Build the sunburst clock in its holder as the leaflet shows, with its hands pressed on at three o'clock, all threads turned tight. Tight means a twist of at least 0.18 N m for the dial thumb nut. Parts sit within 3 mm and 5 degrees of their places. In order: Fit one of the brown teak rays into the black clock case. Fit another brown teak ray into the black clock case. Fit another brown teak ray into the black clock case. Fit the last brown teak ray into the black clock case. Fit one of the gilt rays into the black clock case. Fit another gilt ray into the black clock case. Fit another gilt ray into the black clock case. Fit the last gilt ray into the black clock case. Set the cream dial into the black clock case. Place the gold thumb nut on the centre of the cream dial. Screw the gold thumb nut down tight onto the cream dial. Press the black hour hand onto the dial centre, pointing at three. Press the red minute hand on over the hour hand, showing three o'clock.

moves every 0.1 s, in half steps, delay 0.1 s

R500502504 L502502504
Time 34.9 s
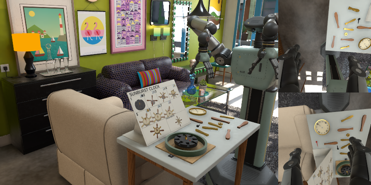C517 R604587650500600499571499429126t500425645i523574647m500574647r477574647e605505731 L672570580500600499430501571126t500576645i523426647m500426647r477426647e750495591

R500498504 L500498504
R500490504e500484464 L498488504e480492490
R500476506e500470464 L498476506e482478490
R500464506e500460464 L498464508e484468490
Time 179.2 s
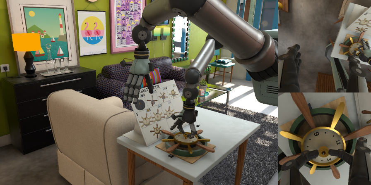C517 R559643536496600502454497589023t500476629i523592638m500517631r477592638e602525579 L502571486500600500557500582126t500576645i523426647m500426647r477426647e531485418

R504508500
R502504500
hold
R502500500
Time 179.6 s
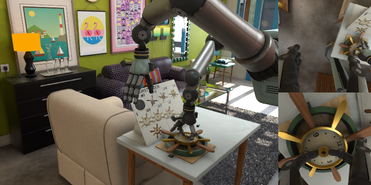C517 R559645536496600501454497589023t500476629i523592638m500517631r477592638e601527579 L502570486500600500557500582126t500576645i523426647m500426647r477426647e531485418

hold
hold
R502498500500522500500
R504498500500548500500
R504498498500578500500t500504498i500504497
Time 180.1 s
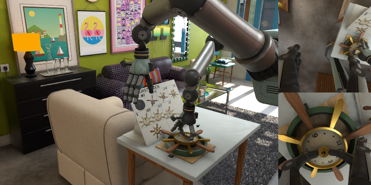C517 R559645536496600502460497592023t500476629i523592638m500517631r477592638e601528579 L502570486500600500557500582126t500576645i523426647m500426647r477426647e531485418

R504500498500602500500
R504500498500614502500t500503499
R504498498500616502500
R502498496500616500500m500496499
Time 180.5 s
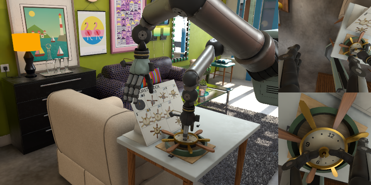C517 R560645535498600504539497592022t500478628i523593637m500518631r477592638e602535580 L502570486500600500557500582126t500576645i523426647m500426647r477426647e531485418

R500500496500616500500
R500500494500616500500e496512490
R500500494502616500500
R498498494502614500500t500501500e494504488
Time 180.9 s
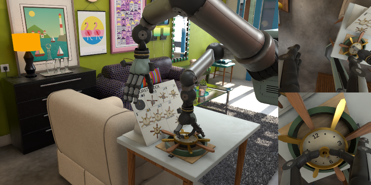C517 R560645535502600504596497529023t500479628i523594637m500519631r477592638e603541580 L502570486500600500557500582126t500576645i523426647m500426647r477426647e531485418

R498500494500616502500e496500494
R496498498500616502500e498498498
R496498498500614500500e500504500
R494498500500614500500e502506502
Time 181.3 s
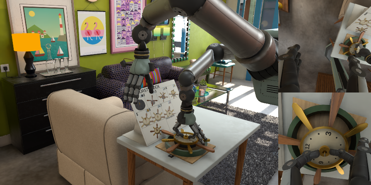C517 R560645535504600501583497445022t500479628i523594637m500519632r477592638e603541580 L503570486500600500557500582126t500576645i523426647m500426647r477426647e531484418

R496500502500616502500
R496500502500618502500e508508510
R500500504500616500500
R502498504500616500500m500495498e508512510
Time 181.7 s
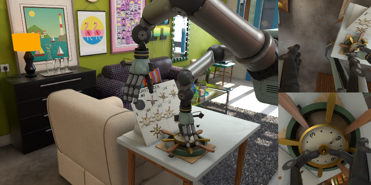C517 R558645534504600498522497403021t500479628i523594637m500517631r477592638e604544582 L502570486500600500557500582126t500576645i523426647m500426647r477426647e531484418

R504498504500614500500m500497499r500501499e510510512
R504498502500616500500i500503497r500502498
R506500500500616500500i500504497m500499500e514524512
R506500498500612500500i500505496r500503498e510518508
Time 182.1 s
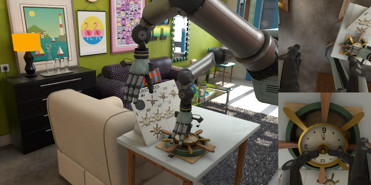C517 R558645536501600496439497421020t500478629i523594637m500515630r477593637e607547585 L502570486500600500557500582126t500576645i523426647m500426647r477426647e531484418

R504498496500610502500t500501500i500506495r500504497e506512504
R504498494500612502500r500504497
R504500496500610502500i500504497e508522502
R502500496500574502500r500503498
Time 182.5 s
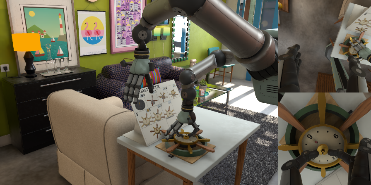C517 R559645536497600497400497504021t500476629i523597634m500515631r477597634e610551587 L503570486500600500557500582126t500576645i523426647m500426647r477426647e531484418

hold
R498500496500504500500i500502498r500502499
Rr500501499
Rr500501499
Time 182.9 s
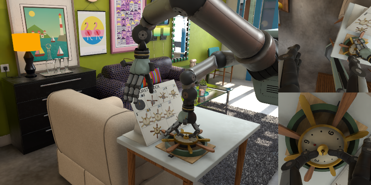C517 R559645536497600498403497526022t500476629i523600631m500515631r477600632e610552587 L503570486500600500557500582126t500576645i523426647m500426647r477426647e531484418

hold
R498498496t500501500r500501499
Rt500499500i500499501m500501500e494490496
hold
R500496496t500499500m500502500
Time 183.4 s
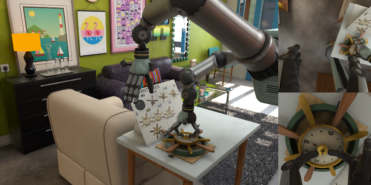C517 R559645536497600498403498526022t500475630i523601631m500515631r477598633e610552587 L502570486500600500557500582126t500576645i523426647m500426647r477426647e531484418

R500490498t500499500e496488500
R500484500t500497500m500503500e494474502
R502476500t500494500i500501499m500508500r500503497e492464502
R504468500t500493499i500502498m500511500r500504496e492458502
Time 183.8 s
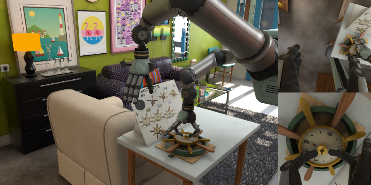C517 R559644536496600498403497526026t500474630i523600632m500517631r477597634e609549587 L502571486500600500557500582126t500576645i523426647m500426647r477426647e531485418

R504474500t500496500e496472502
R502482500t500499500i500502498r500507494e498488500
Rt500502500e498496498
hold
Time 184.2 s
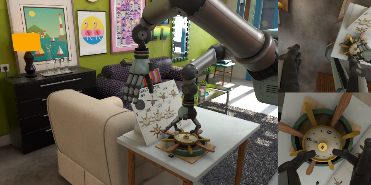C517 R559639536496600498403497525041t500468629i523601630m500527631r477597634e608542587 L502570486500600500557500582126t500576645i523426647m500426647r477426647e531484418

Rr500502498
hold
hold
R504498500t500496505m500504504
Rt500485513m500518513
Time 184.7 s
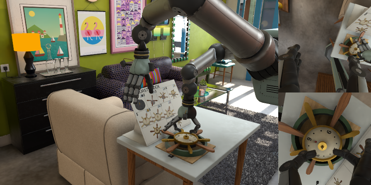C517 R559638536497600498403497525040t500470629i523602629m500528631r477602629e608542587 L502571486500600500557500582126t500576645i523426647m500426647r477426647e531484418

Rt500470517m500534516
Rt500462513m500538512
Rt500471506m500525505
Rt500483500m500515499
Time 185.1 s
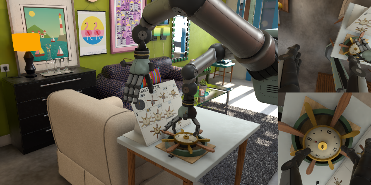C517 R559638536497600498403497525082t500452643i523602629m500552646r477602629e608542587 L502570486500600500557500582126t500576645i523426647m500426647r477426647e531484418

Rt500489498m500506499
hold
Rt500497499m500501500
R502498500500476500500t500507499m500495500
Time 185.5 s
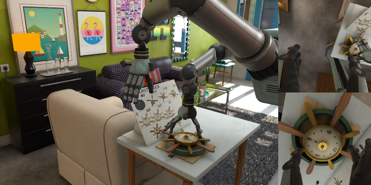C517 R559638536497600498403497525126t500426646i523602629m500574647r477602629e608542587 L502570486500600500557500582126t500576645i523426647m500426647r477426647e531484418

R502498500500440500500t500511500m500492500
R502498500500418500500t500511500m500489500e492476494
R504498500500412500500t500509499m500490499
R504498498500410500500t500508499m500489499
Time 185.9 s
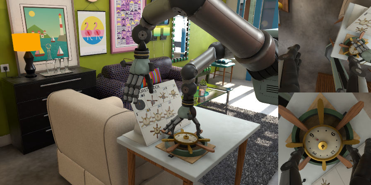C517 R559638536498600497401497488114t500435646i523602629m500566647r477602629e607539587 L502571486500600500557500582126t500576645i523426647m500426647r477426647e531484418

R502498498500410500500t500506500m500489500e490474488
R502500500500412500500t500505500m500489500
R502498500500410500500t500506500m500489500e488472484
R504498500500410500500t500507500m500488500
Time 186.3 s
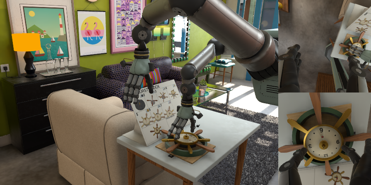C517 R559638535500600496430497429094t500442645i523602629m500553647r477602629e605534585 L502570486500600500557500582126t500576645i523426647m500426647r477426647e531484418

R504498500500410500500t500508500m500488500e486470484
R502498500498410500500t500508500m500488500
R502500500498412500500t500509500m500488500
R504500500500410500500t500509499m500488500e488470478
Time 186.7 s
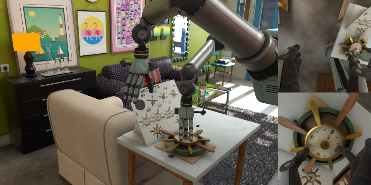C517 R559638535502600497491497400073t500449645i523602629m500539647r477602629e603527581 L502570486500600500557500582126t500576645i523426647m500426647r477426647e531484418

R504496498500410502500t500509499m500489500
R504498498498412502500t500509500m500495500
R504500500498412500500t500509500m500495500
R502498500500410500500t500510500e492484480
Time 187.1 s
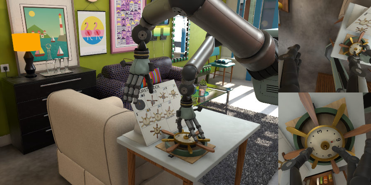C517 R559638535503600499555497417051t500458645i523602629m500527647r477602629e601521577 L502571486500600500557500582126t500576645i523426647m500426647r477426647e531484418

R502498500500410500500t500512500e494492486
R502498500500412500500t500501500m500498500e498500496
R504498500498412500500t500508498i500497502m500486496r500497502e500506502
R504498498498410500500t500501500i500501500m500500501r500501500e498504496
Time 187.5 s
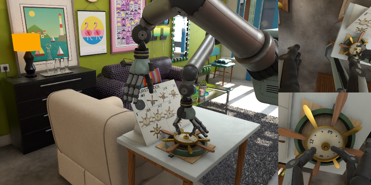C517 R559638535503600501595497470039t500468645i523602629m500524647r477602629e599519574 L502570486500600500557500582126t500576645i523426647m500426647r477426647e531484418

R502498498500410500500t500505500m500502500e496500492
R504500498500412500500t500503501m500507502e496500492
R504500498498412500500t500503500e500506502
R502504500498412500500e500512504
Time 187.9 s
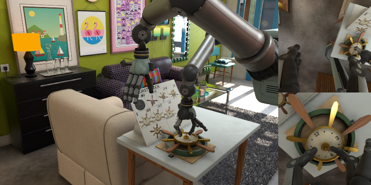C517 R559638535503600502593497537034t500471645i523603629m500523646r477602629e599519573 L502570486500600500557500582126t500576645i523426647m500426647r477426647e531484418

R504508500498412500500e498508498
R504508500500412500500t500501500e498508498
R504508500500412500500e498510498
R504508498500412500500e500514504
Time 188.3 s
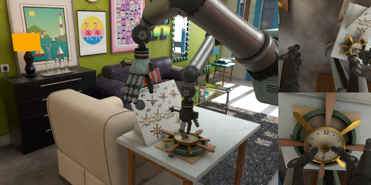C517 R559640535501600503549497587034t500473645i523603629m500524647r477603629e599520574 L502571486500600500557500582126t500576645i523426647m500426647r477426647e531484418

R504506498500410500500e500510502
R504504500500410500500e502508506
R502500500500412500500
R502498500500434498500
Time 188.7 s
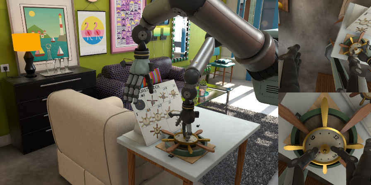C517 R559642534499600503492496600033t500474645i523603629m500524647r477603629e599522574 L502571486500600500557500582126t500576645i523426647m500426647r477426647e531484418

R502498500500470500500
hold
hold
R502498502500502500500m500499500
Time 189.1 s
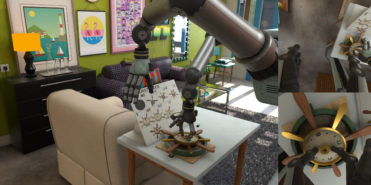C517 R559642534498600503455496589033t500474645i523603629m500524647r477603629e599520573 L502570486500600500557500582126t500576645i523426647m500426647r477426647e531484418

R502498502500508500500t500503500m500496500
R502498502500516500500t500504500m500494500
R502498502498522500500t500504500
R504498502498528500500t500504501
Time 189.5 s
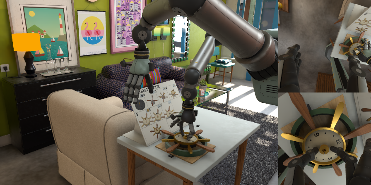C517 R559642535499600503460497592029t500475645i523603629m500522647r477603629e599521574 L502570486500600500557500582126t500576645i523426647m500426647r477426647e531484418

R504498502500542500500t500501500m500498499
R502498500502560500500t500503499i500498502m500493498r500498502
R502498500502582500500t500506498i500494505m500489496r500494505
R504500500500600500500m500489496
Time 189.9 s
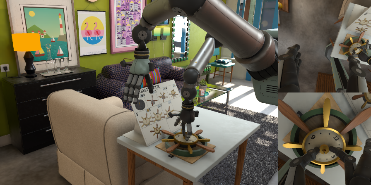C517 R559641535500600503492497600024t500477645i523603629m500519647r477603629e600524575 L502570486500600500557500582126t500576645i523426647m500426647r477426647e531484418

R502500500500608500500t500507498i500494505m500488496r500494505
R502498498500608500500i500494505r500494505
R502498498502608502500i500494505m500488496r500493505
R502498496502608502500i500493505r500493505
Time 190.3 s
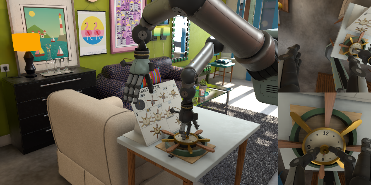C517 R559642535502600502565497576022t500479644i523596634m500518646r477596635e601532579 L502570486500600500557500582126t500576645i523426647m500426647r477426647e531484418

R502498496500610500500r500493504
R500498496500610500500r500493504
R500498496500608502500i500496502r500493504e504510506
R500498496500610502500i500495503r500493504
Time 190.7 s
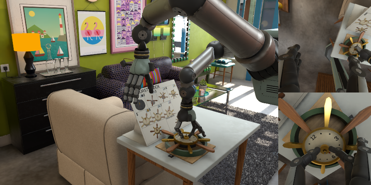C517 R560642535504600500600496504021t500479644i523589640m500518646r477587640e604539582 L502570486500600500557500582126t500576645i523426647m500426647r477426647e531484418

R498498496500608502500i500495503r500493504e504508504
R498498496500608500500i500495503m500487495e504502504
R498498498500608502500
R496498498500610502500e504504506
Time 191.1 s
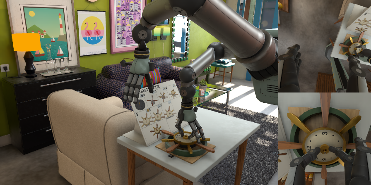C517 R560641535503600498578497437021t500479644i523585642m500518646r477581644e605540583 L503570486500600500557500582126t500576645i523426647m500426647r477426647e531484418

R496498498500612502500
R496498498500610502500e502502502
R498500500500608500500e502504502
R498498500500610500500e500500500
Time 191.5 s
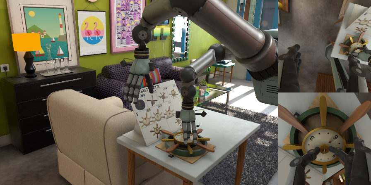C517 R560641535501600497506497400021t500479644i523582644m500518646r477579645e607542585 L503570486500600500557500582126t500576645i523426647m500426647r477426647e531484418

R498498500500610502500e502504502
R498498500502608502500t500507497m500489496e498496498
R498498502500610502500e498502498
R498498502500608502500e496496496
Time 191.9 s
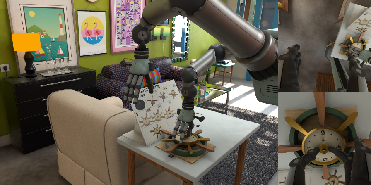C517 R559642535498600498424497435021t500478645i523582644m500517646r477579645e607542585 L502571486500600500557500582126t500576645i523426647m500426647r477426647e531484418

R500498502500608500500t500509497m500491497
R500496500500602500500e500514496
R502498502500566502500
hold
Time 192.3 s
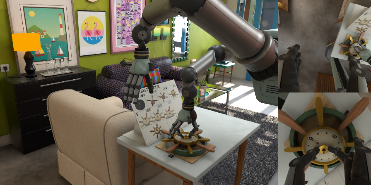C517 R559642535498600500400498509022t500477644i523582644m500516646r477579645e607544585 L502570486500600500557500582126t500576645i523426647m500426647r477426647e531484418

hold
hold
R502498500500492500500t500504499m500495499
R502498500500482500500t500499500m500499500
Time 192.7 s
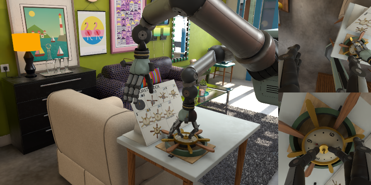C517 R559642535497600500402497520022t500477644i523582644m500516646r477579645e607545585 L502570486500600500557500582126t500576645i523426647m500426647r477426647e531484418

R502496500500470500500m500501500
R502496500500454500500t500499500
R502498500500424500500t500499500m500501500
R502500500500398500500t500499500m500502500e492466496
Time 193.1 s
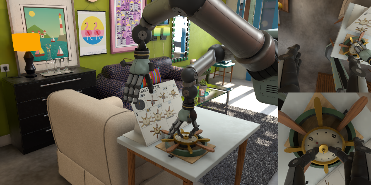C517 R559641535497600499400497497024t500476645i523582644m500517646r477579645e607543585 L502570486500600500557500582126t500576645i523426647m500426647r477426647e531484418

R502500500500386500500t500497500m500503500
R504498500500386500500
R504498500500382500500t500499500i500505497m500504500r500506497e488466486
R504498500498382500500i500511493m500504500r500513492
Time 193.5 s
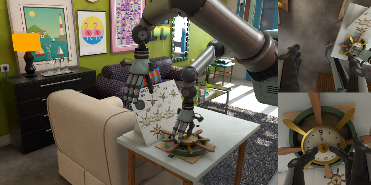C517 R559642535498600498425497433028t500474645i523582644m500519646r477579645e605536584 L502571486500600500557500582126t500576645i523426647m500426647r477426647e531485418

R502498500498384500500t500501500i500512492r500514492
R504500500500386500500i500512492r500513491e486466478
R502498502500384500500i500511491m500501500r500512491
R504498500500386500500i500508493r500510492e486464472
